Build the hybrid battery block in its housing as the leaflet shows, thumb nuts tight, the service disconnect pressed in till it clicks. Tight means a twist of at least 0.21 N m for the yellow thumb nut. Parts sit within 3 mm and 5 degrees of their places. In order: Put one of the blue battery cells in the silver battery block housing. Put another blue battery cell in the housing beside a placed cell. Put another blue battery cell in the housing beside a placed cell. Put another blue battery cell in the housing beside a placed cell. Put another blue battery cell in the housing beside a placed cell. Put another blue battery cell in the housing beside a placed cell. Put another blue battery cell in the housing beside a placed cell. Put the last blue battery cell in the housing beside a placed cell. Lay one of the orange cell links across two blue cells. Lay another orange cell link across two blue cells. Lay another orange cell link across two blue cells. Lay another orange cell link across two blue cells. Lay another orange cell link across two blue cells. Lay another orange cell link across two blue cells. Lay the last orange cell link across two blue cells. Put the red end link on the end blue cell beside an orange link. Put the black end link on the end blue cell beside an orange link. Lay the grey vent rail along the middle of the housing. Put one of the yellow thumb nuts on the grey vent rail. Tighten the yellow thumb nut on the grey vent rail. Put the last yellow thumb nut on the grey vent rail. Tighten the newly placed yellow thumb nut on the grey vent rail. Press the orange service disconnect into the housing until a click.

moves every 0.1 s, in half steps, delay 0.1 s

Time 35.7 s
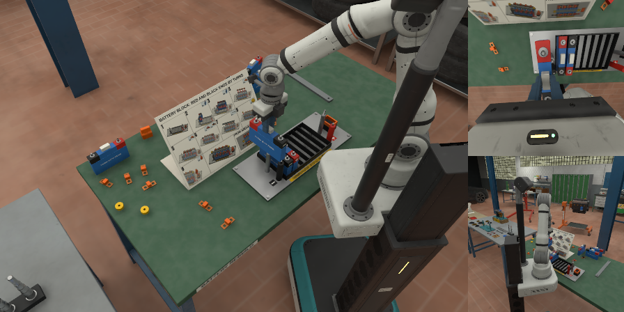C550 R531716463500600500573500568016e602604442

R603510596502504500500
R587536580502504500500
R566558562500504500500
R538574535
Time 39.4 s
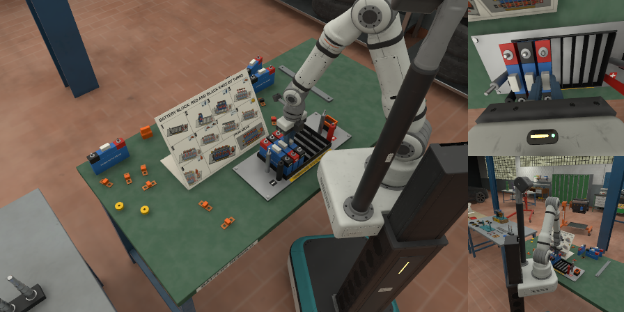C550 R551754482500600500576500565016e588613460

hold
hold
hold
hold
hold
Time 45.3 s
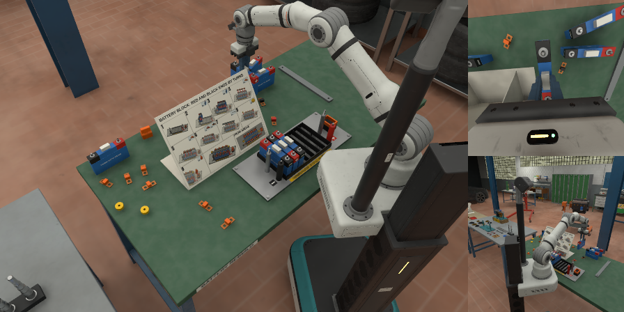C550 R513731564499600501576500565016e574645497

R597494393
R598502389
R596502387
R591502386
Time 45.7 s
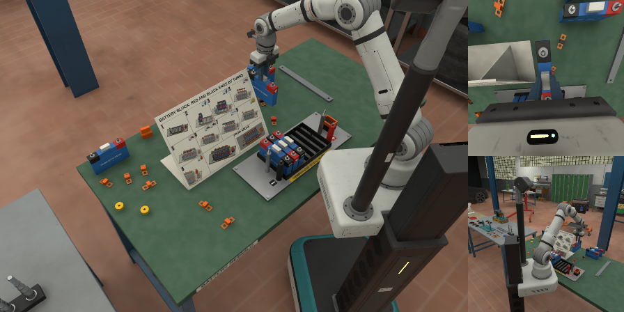C550 R532729543499600501575500566016e586623483

R587504383
R577506376
R566508371
R553516367
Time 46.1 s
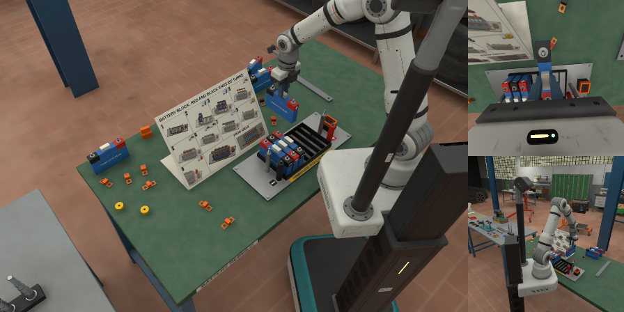C550 R549731519499600501576500566016e598611468

R543524369
R532534394
R518542425498502498500
R502544459
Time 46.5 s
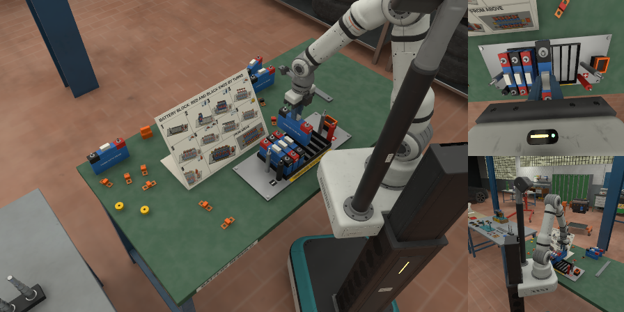C550 R558737494499600501575500566016e604606457

R494538479
R492524491
R497512496
R498504500
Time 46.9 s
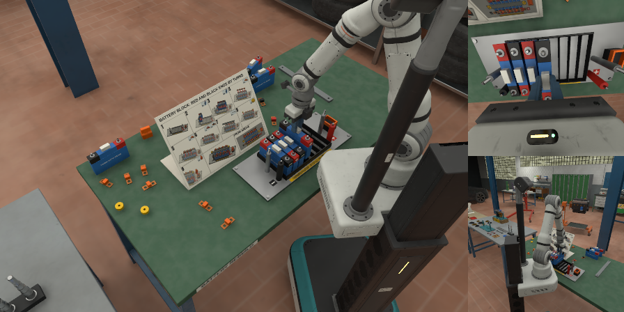C550 R558746488500600500576500565016e598608459

R500498500
hold
hold
hold
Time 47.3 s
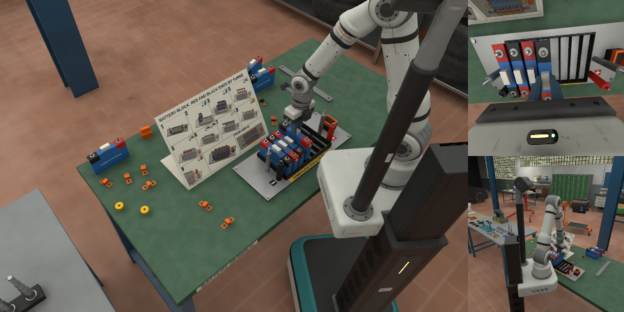C550 R558746488500600500576500565016e597608459

R500496500
R498500500502500500500
R498504498
R498508498
R500508498
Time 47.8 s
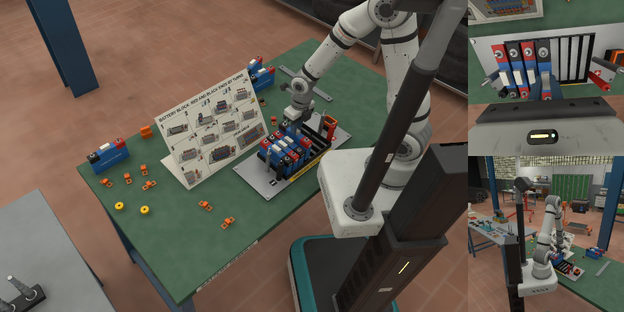C550 R557747488500600501576500565016e596609459

R500508500
R500506500
R500506498
R502508498
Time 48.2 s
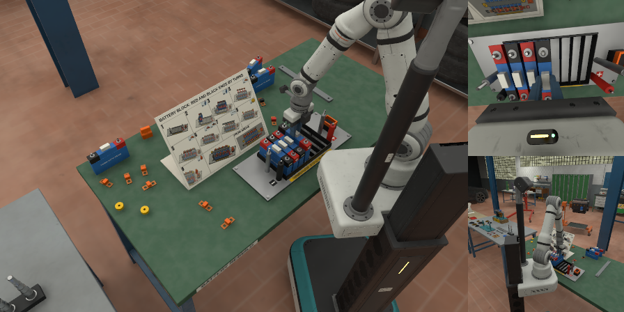C550 R557750488500600500576500565016e594610461

R502508500
R502508500
R500506500
R500508500
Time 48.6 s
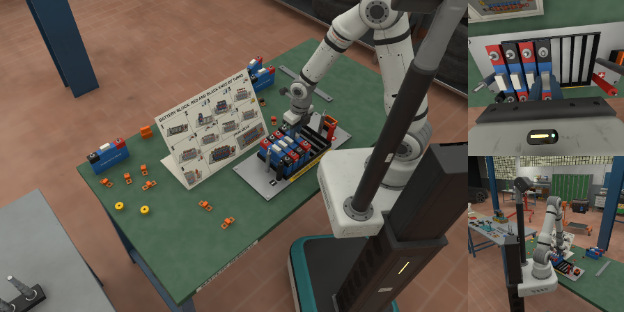C550 R557752488500600500576500565016e593611462

R500508500
R502506500
hold
hold
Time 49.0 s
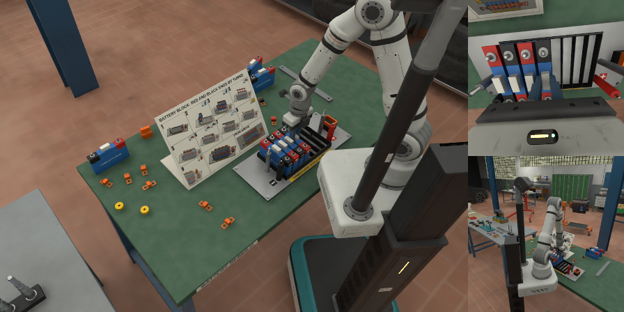C550 R557754488500600500576500565016e591612463

hold
R500496500
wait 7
R500500500500500500515
R500500500500500500508
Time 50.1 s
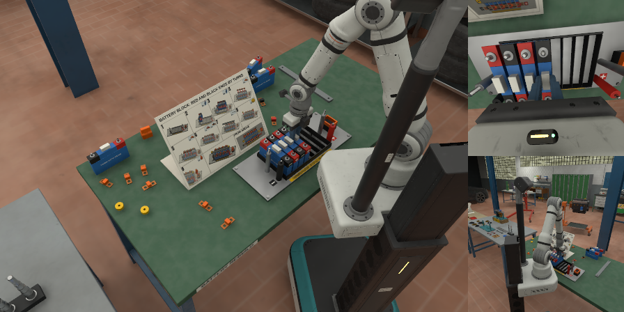C550 R557754488500600500576500565016e591612463

R502502500
hold
hold
hold
R500484500
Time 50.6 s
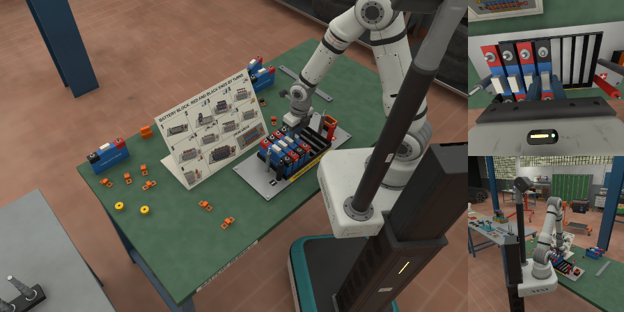C550 R557755488500600500576500565024e591612464

R498468500
R496452509502498502500
R493448524
R480454565503494504500
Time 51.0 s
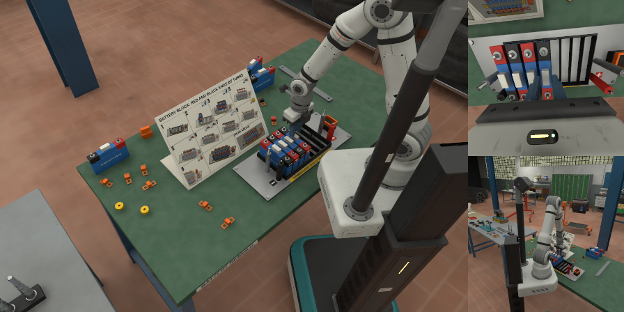C550 R557748489499600501576500566024e595610461

R468470606504492507528
R462486636506490509500
R460494645506490509500
R458498647508490509500
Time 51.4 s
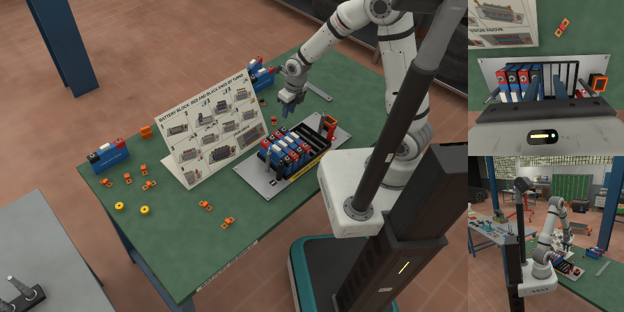C550 R551742510495600504572501570033e597610466

R456502647508490509500
R456506649508488509500
R456508649508488511500
R456508649508490511500
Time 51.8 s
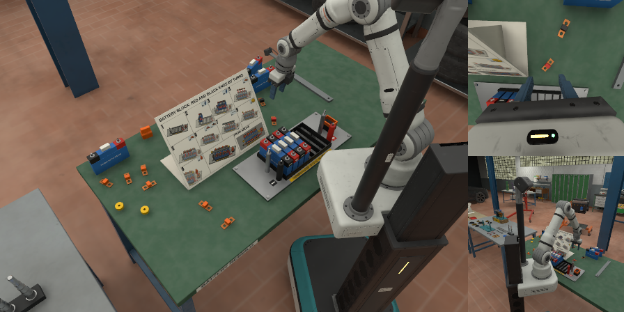C550 R542742540488599507566503575052e592619481

R456508647510490510500
R456508647510490508500
R456510647510490508500
R456510647510490508500
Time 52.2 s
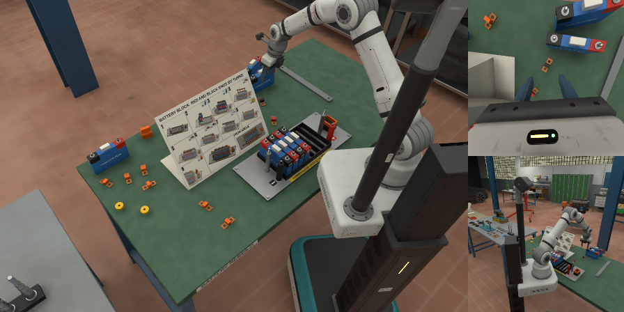C550 R533744573481597512560502580052e587637501

R458510645510490510500
R460508635508490511500
R465506619508492509500
R473506589507494505500
